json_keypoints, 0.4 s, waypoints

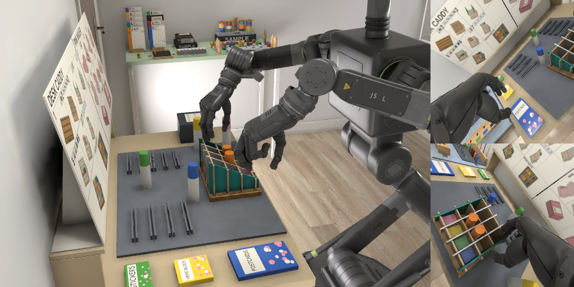R 468 -61 144, 0 1 -100, 87 50 1, 42, tips 15 18 124, 24 75 126, 6 75 125, -10 40 66, -21 39 60. L 451 339 240, 0 0 -100, -97 26 0, 36, tips 15 -21 125, 24 -72 125, 7 -72 126, -10 -40 66, -22 -39 59. Base. Camera 693 1106 676, -16 -88 -44, -98 19 -2
{"right": {"points": [467.5, -61.7, 263.8, 441.1, -76.3, 143.6, 494.4, -45.4, 143.9], "thumb": [14.9, 18.5, 124.5], "index": [24.1, 75.4, 125.9], "middle": [6.3, 74.7, 125.4], "ring": [-10.0, 39.8, 65.9], "little": [-21.2, 38.8, 60.0]}, "left": {"points": [451.7, 338.9, 359.6, 424.3, 346.1, 239.7, 478.6, 331.7, 239.6], "thumb": [14.6, -20.9, 124.5], "index": [24.2, -71.7, 125.4], "middle": [6.5, -72.5, 125.6], "ring": [-9.9, -40.2, 65.7], "little": [-21.8, -39.1, 59.2]}, "base": [0.0, 0.0, 0.000]}

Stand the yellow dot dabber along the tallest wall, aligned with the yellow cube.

{"right": {"points": [505.8, -216.8, 274.3, 478.2, -232.9, 154.5, 532.2, -201.7, 154.1], "thumb": [15.0, 17.9, 124.5], "index": [24.1, 75.7, 125.8], "middle": [6.3, 75.0, 125.4], "ring": [-10.1, 39.9, 66.0], "little": [-20.9, 38.7, 60.0]}, "left": {"points": [451.4, 338.5, 360.1, 423.9, 345.7, 240.2, 478.4, 331.3, 240.1], "thumb": [14.7, -20.2, 124.5], "index": [24.2, -71.4, 125.4], "middle": [6.5, -72.4, 125.5], "ring": [-10.0, -40.3, 65.7], "little": [-21.6, -39.1, 59.3]}, "base": [0.0, -0.1, 0.000]}
